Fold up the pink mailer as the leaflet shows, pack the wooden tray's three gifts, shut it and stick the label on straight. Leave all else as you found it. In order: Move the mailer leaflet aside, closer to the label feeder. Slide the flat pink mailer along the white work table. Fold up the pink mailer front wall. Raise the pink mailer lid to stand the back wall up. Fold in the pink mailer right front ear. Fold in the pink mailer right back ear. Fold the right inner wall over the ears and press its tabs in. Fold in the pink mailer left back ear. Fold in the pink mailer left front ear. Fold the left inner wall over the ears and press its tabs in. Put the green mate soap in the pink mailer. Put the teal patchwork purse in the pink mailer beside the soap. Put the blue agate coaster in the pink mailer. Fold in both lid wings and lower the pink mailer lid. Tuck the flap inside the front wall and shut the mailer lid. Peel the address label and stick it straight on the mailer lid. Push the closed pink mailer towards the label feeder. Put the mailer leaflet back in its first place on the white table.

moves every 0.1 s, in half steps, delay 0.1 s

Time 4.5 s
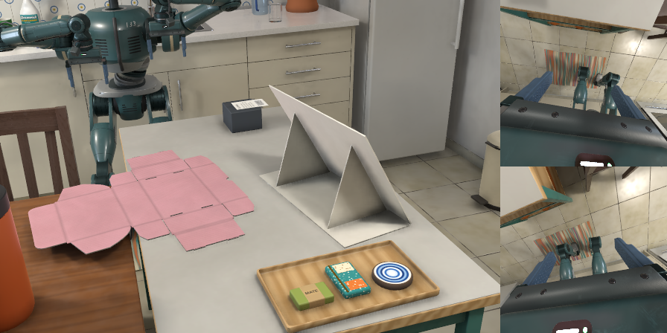C526 R350648731500600500402500482110e277604741 L422630751500600499402500482110e478587799

hold
R500494500 L500494500
R500480500e500482500 L500480500e500482500
R500464500e500464500 L500464500e500464500
R500454500e500454500 L500452500e500454500
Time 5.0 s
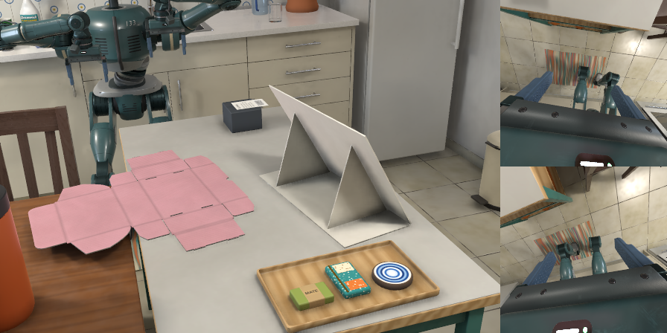C526 R350644731500600500402500482110e277603741 L422627751500600499402500482110e478585799

R500452500e500454500 L500452500e500454500
R500458500e500458500 L500460500e500456500
R500474500e499468499 L500474500e501466499
hold
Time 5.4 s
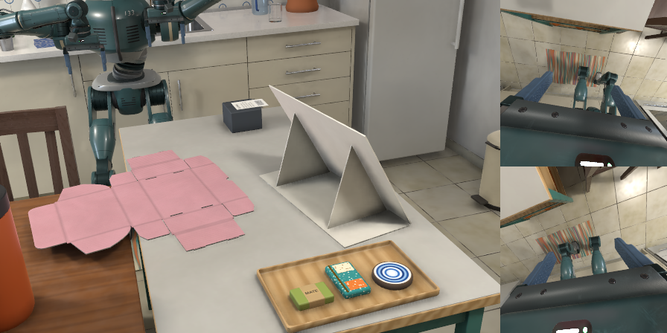C526 R350635731500600500402500482110e277593741 L422617751500600499402500482110e478576799

hold
R500500500 L500500500
hold
hold
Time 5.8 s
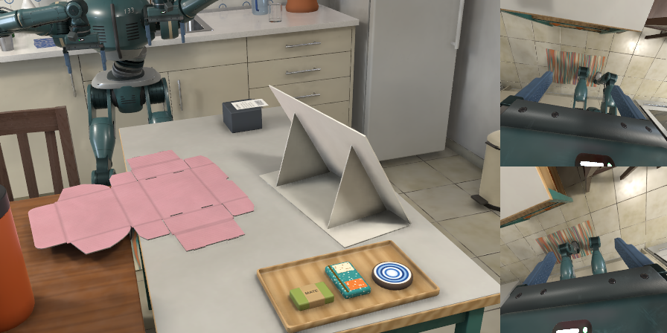C526 R350635731500600500402500482110e277591741 L422617751500600499402500482110e478574799

hold
B500501499
B500503499
B499505498
B499506498
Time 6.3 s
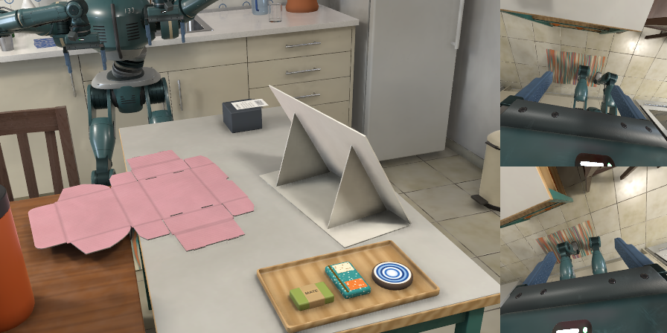C526 R351635731500600500402500483110e278591741 L422617751500600499402500482110e478574799

B498507497
B498509496
B498511495
B498513494
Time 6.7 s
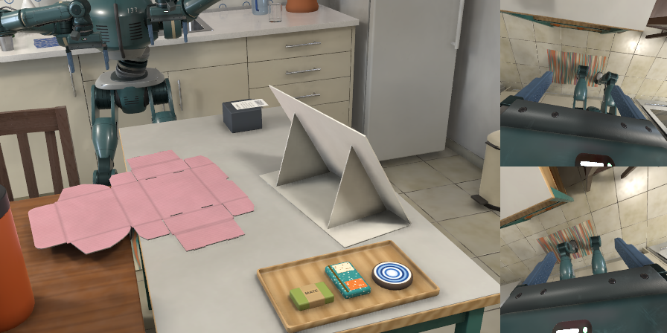C526 R353635733500600500401500484110e280591743 L424617752500600499401500483110e481574799

B498514494
B498515493
B497517492
B497518492
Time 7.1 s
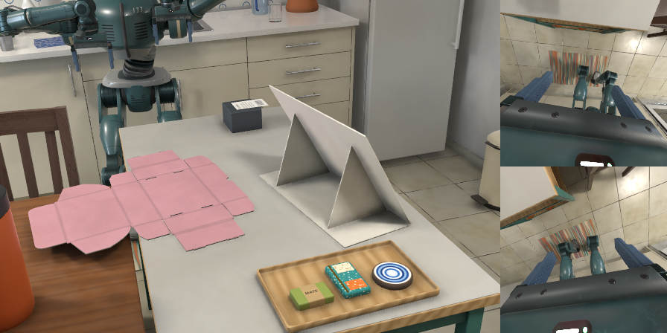C526 R357635735500600500401500485110e284591747 L429617753500600499401500485110e486574798

B497520491
B497521491
B496523490
B496524489
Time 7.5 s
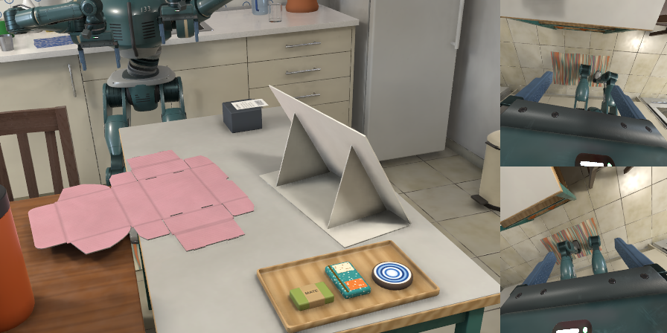C526 R362635737500600500401500488110e289591751 L435617753500600499401500488110e493574798

B496526488
B496527488
B495527488
B495528487
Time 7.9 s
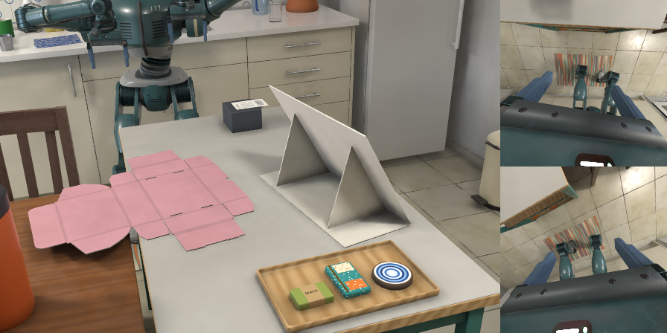C526 R370635741500600500400500492110e297591757 L443617754500600499400500491110e502574797

B495530487
B495532486
B495532486
B495533485
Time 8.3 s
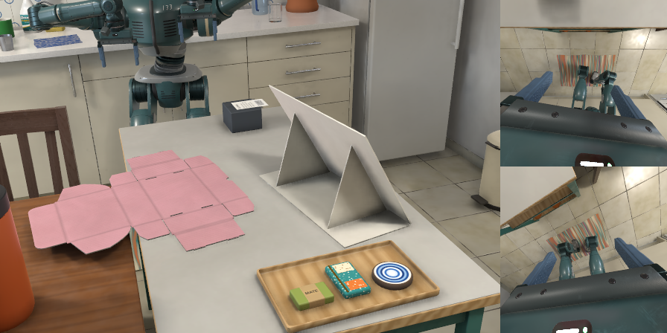C526 R378635745500600500400500496110e306591764 L452617755500600499400500495110e513574795

B495535484
B494536484
B494536484
B494537484
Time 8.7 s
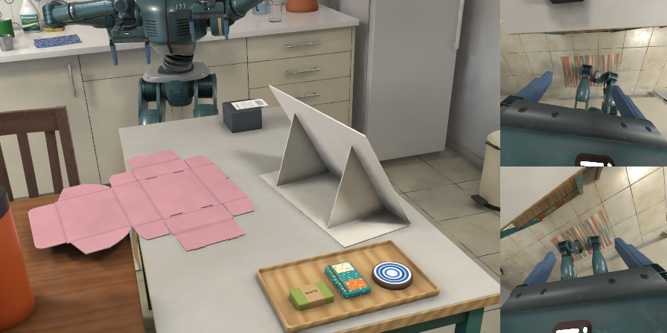C526 R389635749500600500400500500110e317591771 L462617756500600499400500500110e525574793

B494538483
B494538483
B494538483
B494540482
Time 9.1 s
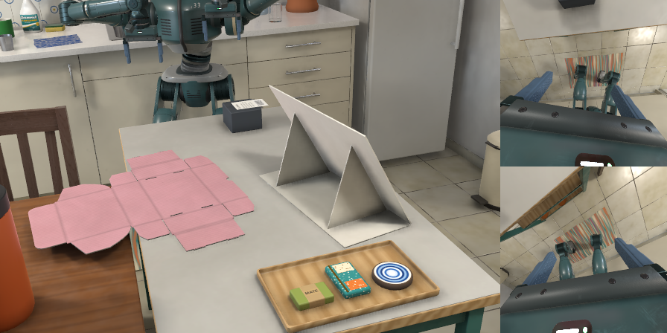C526 R400635753500600500400500505110e329591778 L474617756500600499400500505110e538574790

B494541482
B494541482
B493540482
B493541482
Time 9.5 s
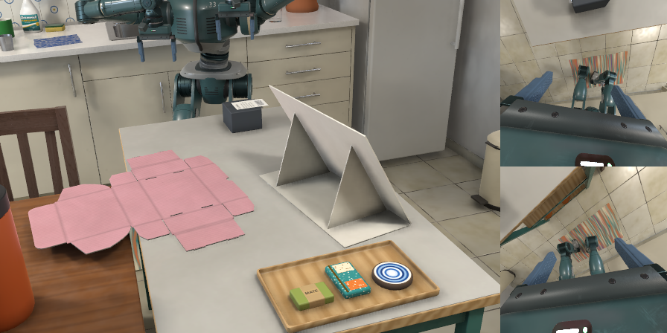C526 R412635756500600500401500511110e343591785 L486617755500600499401500510110e552574786

B494541482
B494542481
B493542481
B493542481
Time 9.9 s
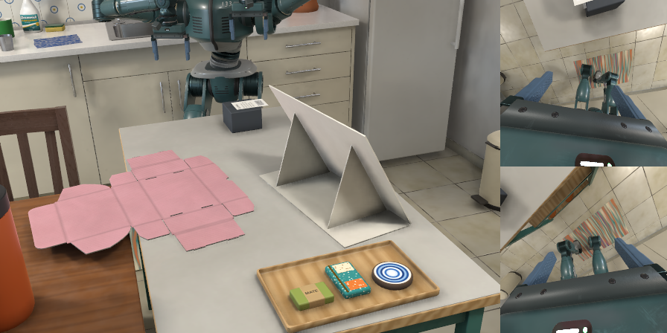C526 R425635758500600500401500516110e357591792 L499617754500600500401500516110e566574781

B494542481
B494542481
B493542481
B493542482
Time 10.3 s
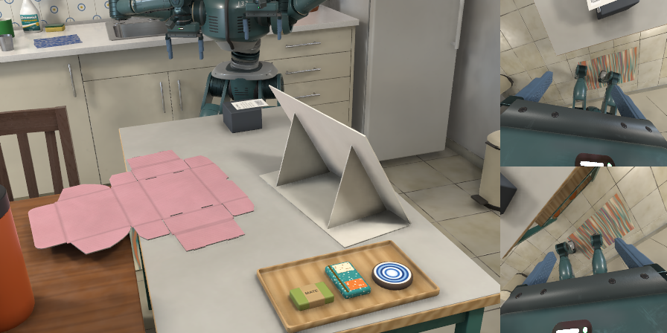C526 R438635761500600500402500522110e372591798 L511617752500600500402500522110e580574775

B494541482
B494541482
B494541482
B493541482
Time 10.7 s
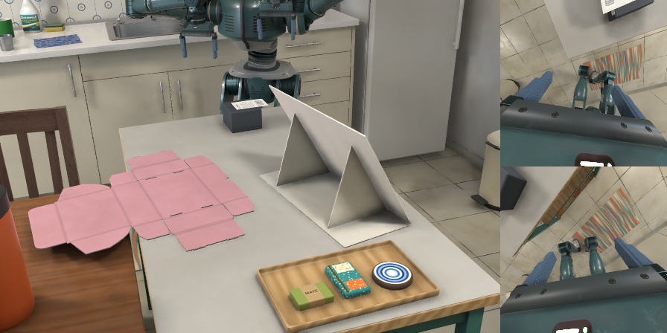C526 R450635762500600500404500527110e388591802 L524617749500600500404500527110e593574768

B493540482
B494539482
B494539482
B494538483
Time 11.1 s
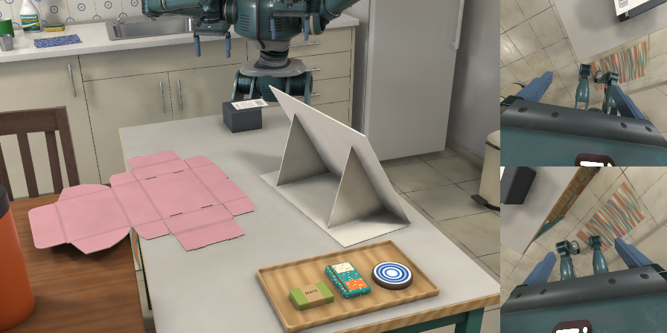C526 R463635763500600500405500532110e402591806 L535617746500600499405500532110e606574761

B494538484
B494537484
B494536484
B495535484
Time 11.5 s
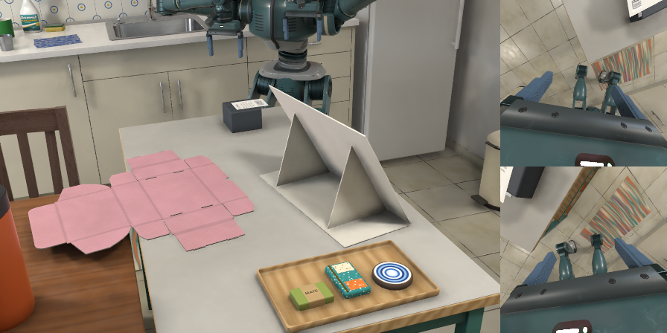C526 R475635762500600500407500537110e416591809 L546617742500600500407500537110e618574754

B495534484
B495533485
B495532486
B495531487
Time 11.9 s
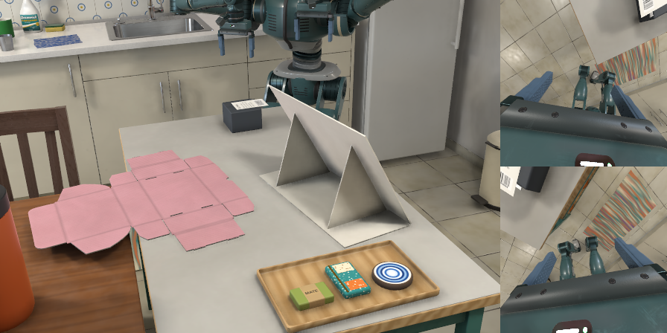C526 R485635762500600500409500541110e429591811 L556617738500600500409500541110e628574747

B495530487
B495529487
B495528487
B496527488
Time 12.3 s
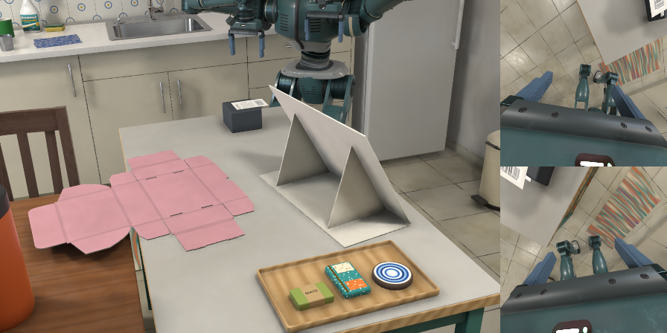C526 R495635761500600500410500545110e441591813 L564617735500600500410500544110e637574740

B496525489
B496523490
B496522490
B497521490
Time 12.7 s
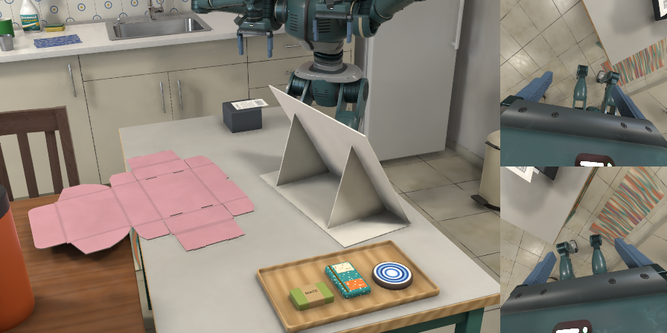C526 R502635760500600500412500547110e450591813 L571617731500600500412500547110e644574734

B497520491
B497518492
B497516493
B498515493
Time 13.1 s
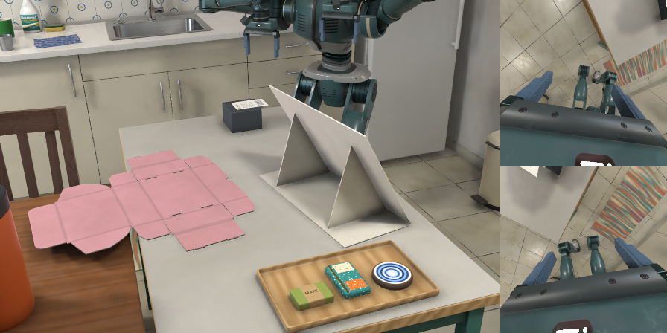C526 R508635759500600500413500550110e458591814 L576617729500600500413500549110e649574729

B498514494
B498512495
B498510496
B498508496
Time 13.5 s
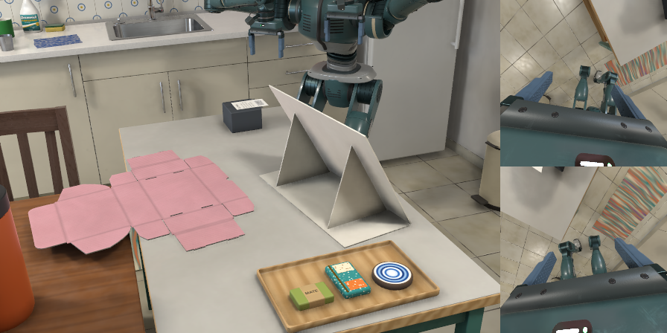C526 R512635758500600500414500551110e463591814 L579617727499600500414500551110e653574726

B499507497
B499506497
hold
B500502499
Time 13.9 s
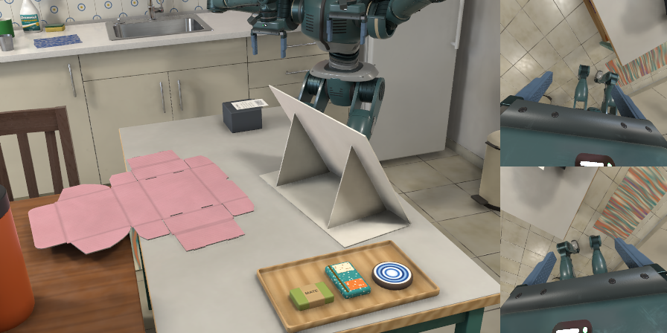C526 R514635758500600500415500552110e466591814 L581617726499600500414500552110e655574724

hold
B500502499
B500504497
B501507495
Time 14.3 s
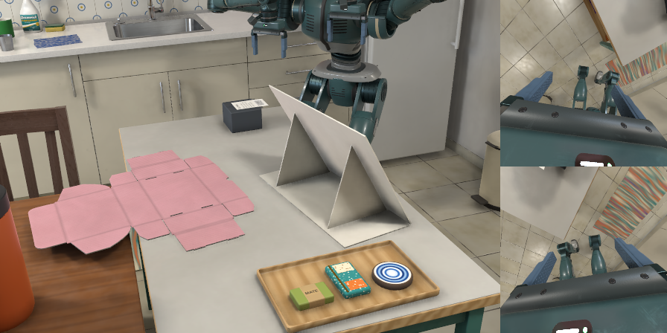C526 R514635758500600500415500552110e467591814 L581617725500600500415500552110e655574724

B502509493
B503511492
B504514490
B504516488
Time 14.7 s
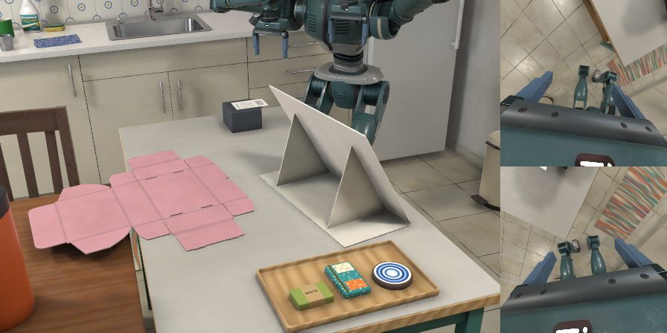C526 R516635756500600500416500554110e469591814 L582617723500600500416500554110e656574720

B504519487
B505521485
B506523483
B506524482
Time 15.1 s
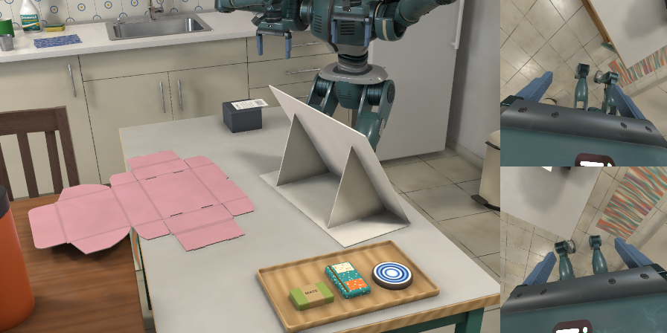C526 R519634753500600500418500557110e474591812 L584617717500600500418500557110e657574712

B506526481
B507529479
B507531477
B508532477
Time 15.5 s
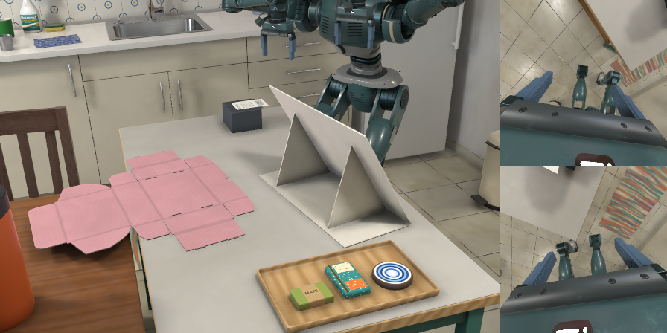C526 R523635749500600500422500562110e481591811 L585617709500600500422500562110e658574700

B508533476
B509534475
B509535474
B509537473
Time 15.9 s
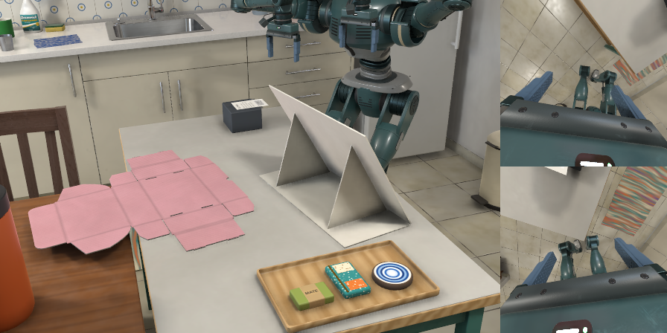C526 R527635743500600500426500568110e490591808 L586617699499600500426500568110e658574685

B510539472
B510539471
B510539470
B510540471
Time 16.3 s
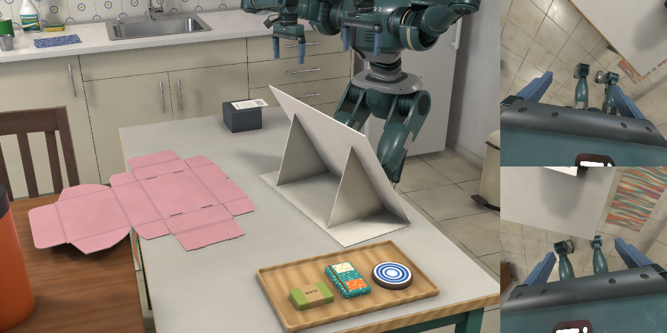C526 R532635736500600500433500574110e500591804 L587617687499600500432500574110e658574667

B510540471
B510541470
B510540470
B510540470
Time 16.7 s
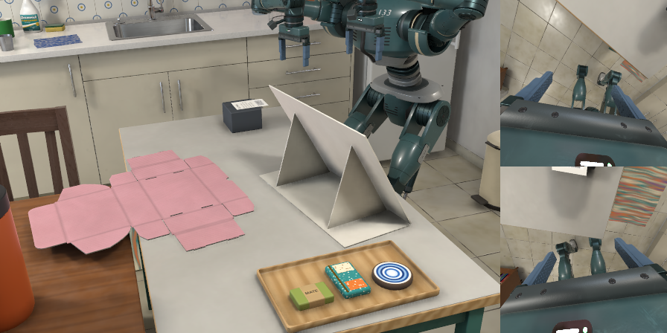C526 R536635729500600500439500580110e510591799 L587617675499600500439500579110e655574649

B510540471
B510540471
B510540471
B510539472
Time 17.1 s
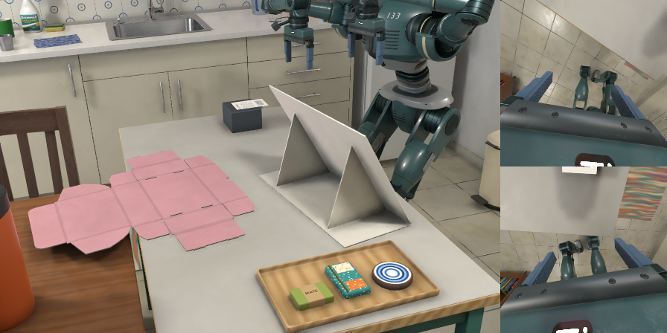C526 R539635721500600500447500585110e520591793 L585617662499600500446500584110e651574630

B510538472
B509536473
B509536473
B509535474
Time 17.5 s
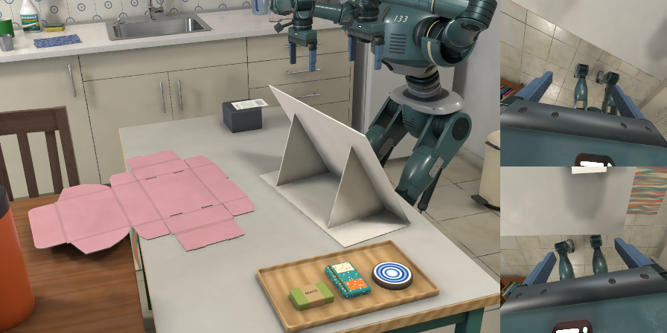C526 R542635713500600500454500589110e529591787 L582617651499600500454500589110e645574614

B508533476
B508531477
B508530478
B507529479
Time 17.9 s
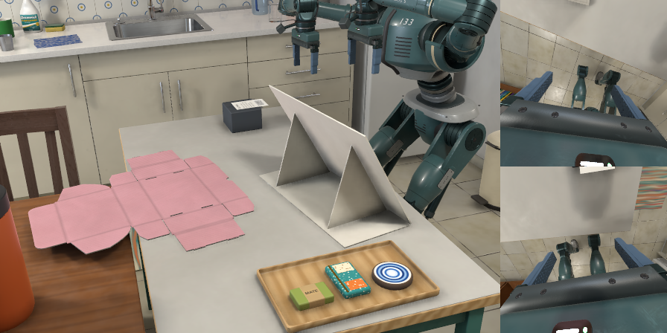C526 R544634707500600500460500592110e536591781 L580617642499600500460500592110e640574599

B506527481
B506525482
B505523483
B505521485
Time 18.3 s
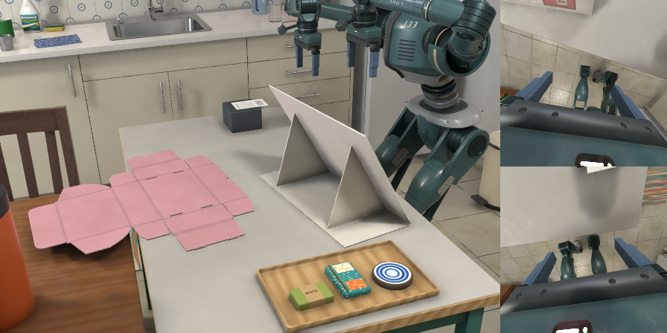C526 R545635701500600500466500594110e542591775 L577617634499600500465500594110e634574588

B504518487
B504516488
B503513490
B503511492
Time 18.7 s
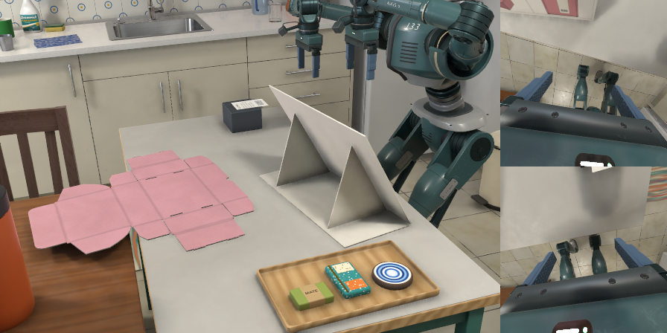C526 R545635697500600500469500595110e545591771 L575617629499600500469500595110e630574580

B502509494
B502507495
B501504497
hold
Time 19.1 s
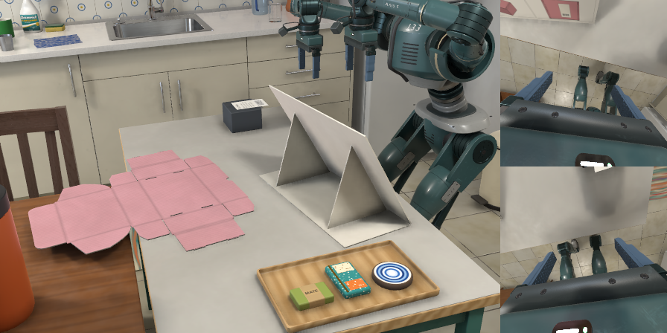C526 R545635695500600500471500596110e547591769 L574617627499600500471500596110e628574577

hold
hold
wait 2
B500502500
B501506500
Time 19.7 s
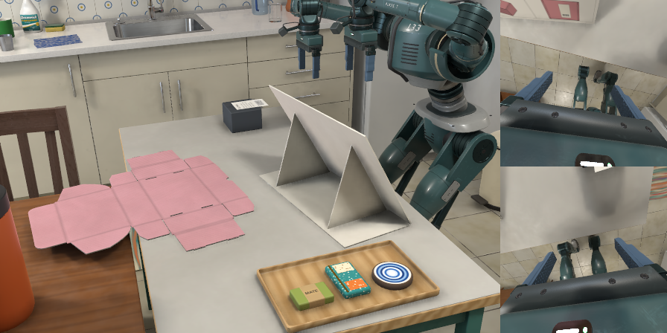C526 R545635695500600500471500596110e547591769 L574617627499600500471500596110e627574576

B502511499
B503516499
B504519499
B505523499
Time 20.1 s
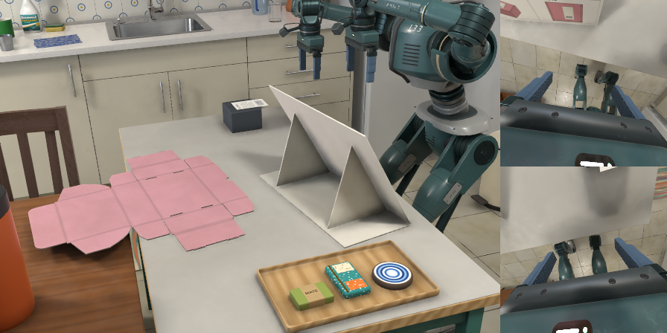C526 R546635691500600500471500596110e548591765 L574617623499600500471500596110e628574572

B505526499
B506530499
B506532499
B507534498
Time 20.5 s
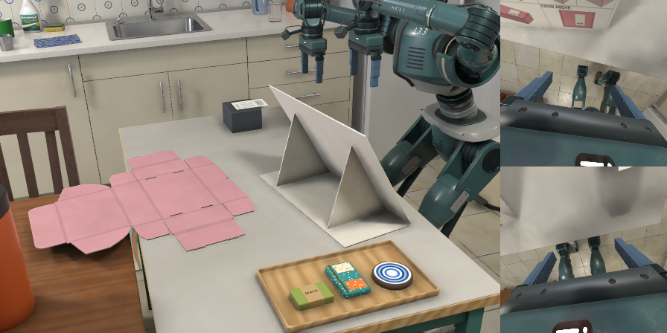C526 R547635681500600500472500596110e549591754 L575617612499600500471500596110e628574561

B507536498
B507538498
B507539499
B508539499
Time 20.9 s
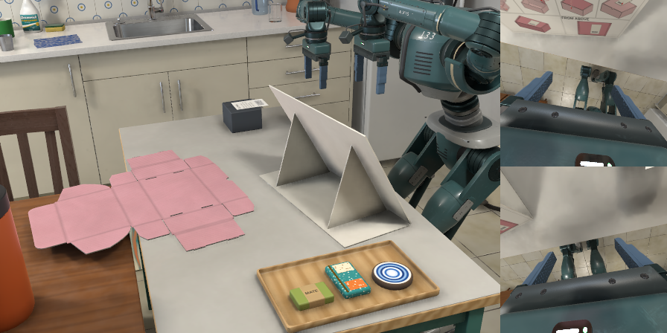C526 R548635665500600500472500596110e551591739 L576617597499600500472500596110e629574546

B508538498
B507537498
B507535498
B507534499
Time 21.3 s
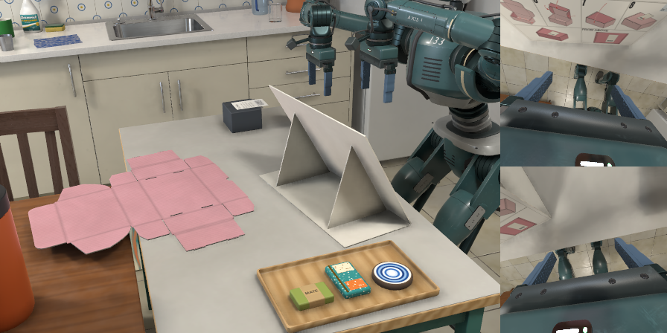C526 R549635649500600500473500596110e552591723 L577617580499600500472500596110e630574529

B506532499
B505529499
B505526499
B504522499
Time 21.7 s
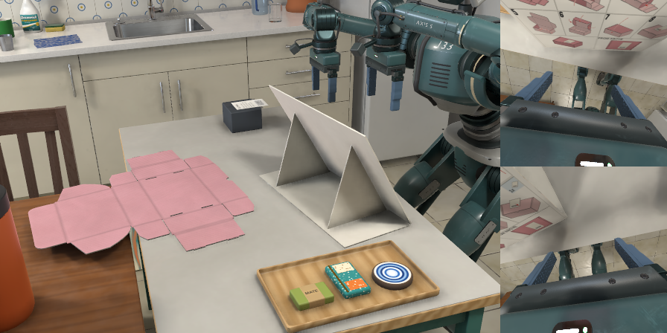C526 R551635635500600500473500596110e554591709 L578617566499600500473500596110e631574515

B504518499
B503514499
B502510499
B501506500
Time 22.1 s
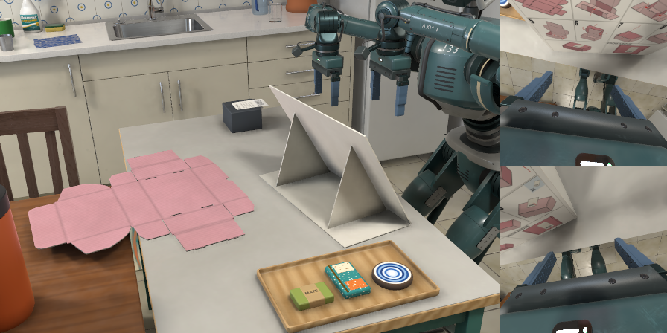C526 R551635627500600500473500596110e554591701 L578617558499600500473500596110e631574507

hold
hold
hold
R494498505498510489496
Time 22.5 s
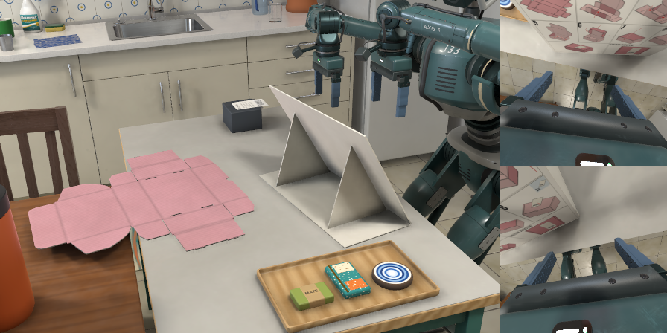C526 R551635626500600500473500596110e555591699 L578617557499600500473500596110e631574505

R488496508497520476492
R485496510495524470500
R485494510495524470496
R485494513495524470500
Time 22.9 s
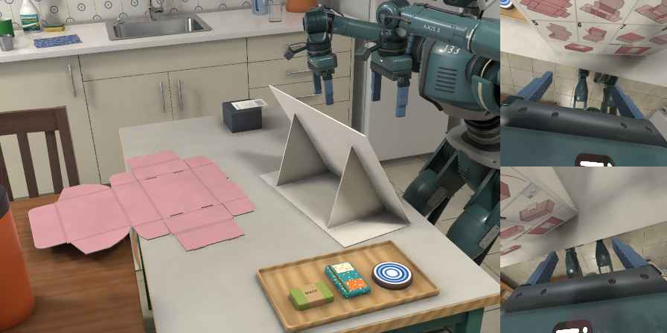C526 R549634627514599497485505599102e555593701 L578617557499600500473500596110e631574505

R485494513496526471496
R484494512496526471500
R485494510495524470495
R484496512495524470500
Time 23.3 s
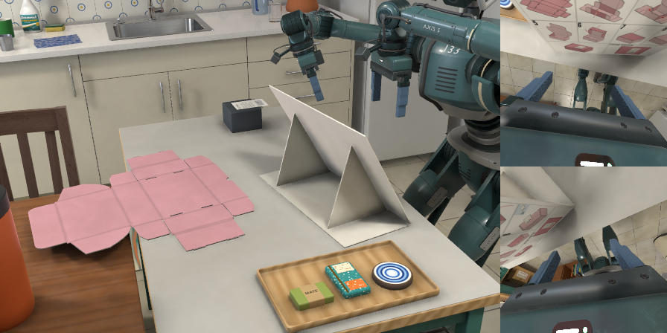C526 R546633630534593489505510599094e555597704 L578617557499600500473500596110e631574505

R484494512496524471496
R482494510496524471500
R483494507495524473495
R481496506493524471500
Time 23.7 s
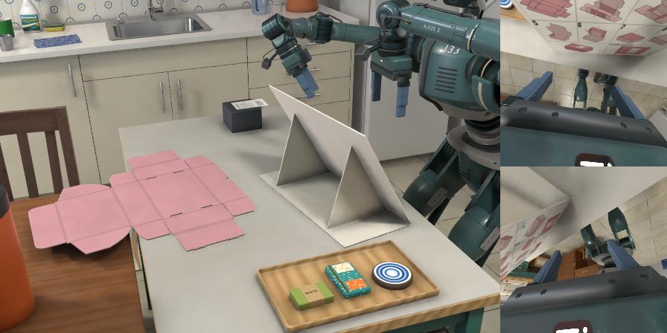C526 R543631633551583478525510596085e555601705 L578617557499600500473500596110e631574505

R481496506495524470496
R480496504496524471500
R480496502496524471496
R479496500495524470500e499512499
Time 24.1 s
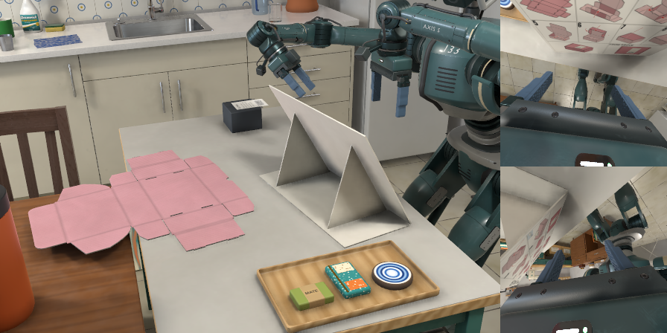C526 R539630634562570465544506590076e555605706 L578617557499600500473500596110e631574505

R476496497496524471500
R476496494496524471500
R476498491496524471500
R474498488496524471500
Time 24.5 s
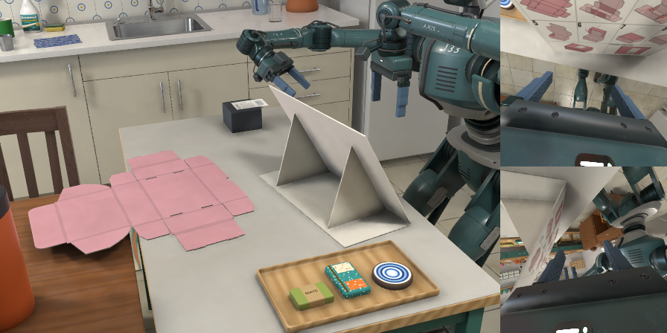C526 R534630633568554451559497580072e555608705 L578617557499600500473500596110e631573505

R474498486495524470497
R474498483495526470497
R473498481496526471500
R470498478496524471500
